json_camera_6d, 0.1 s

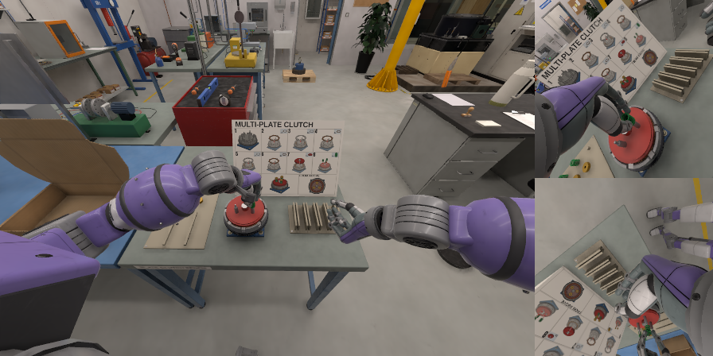R 186 91 500, -38 -38 85, -3 92 40, 14, tips 14 23 124, 24 50 125, 7 52 125, -10 43 56. L -48 67 549, 0 71 70, -44 63 -64, 13, tips 15 -31 124, 23 -59 125, 6 -59 125, -10 -43 56. Base. Head 14 45. Camera 1437, 0 -71 -70
{"right": {"position": [0.186, 0.091, 0.500], "rotation": [0.925, -0.124, 0.359, -0.031, 0.918, 0.396], "gripper": 0.014, "thumb": [0.014, 0.023, 0.124], "index": [0.024, 0.050, 0.125], "middle": [0.007, 0.052, 0.125], "ring": [-0.010, 0.043, 0.056]}, "left": {"position": [-0.048, 0.067, 0.549], "rotation": [0.900, 0.308, -0.308, -0.435, 0.632, -0.642], "gripper": 0.013, "thumb": [0.015, -0.031, 0.124], "index": [0.023, -0.059, 0.125], "middle": [0.006, -0.059, 0.125], "ring": [-0.010, -0.043, 0.056]}, "base": [0.000, 0.000, 0.000], "head": [0.240, 0.779]}

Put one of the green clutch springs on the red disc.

{"right": {"position": [0.185, 0.091, 0.500], "rotation": [0.925, -0.124, 0.359, -0.031, 0.918, 0.396], "gripper": 0.014, "thumb": [0.013, 0.023, 0.124], "index": [0.024, 0.050, 0.126], "middle": [0.007, 0.052, 0.125], "ring": [-0.010, 0.043, 0.056]}, "left": {"position": [-0.048, 0.078, 0.559], "rotation": [0.900, 0.308, -0.308, -0.436, 0.632, -0.641], "gripper": 0.000, "thumb": [0.015, -0.039, 0.122], "index": [0.023, -0.056, 0.124], "middle": [0.006, -0.054, 0.124], "ring": [-0.010, -0.042, 0.056]}, "base": [0.000, 0.000, 0.000], "head": [0.240, 0.779]}
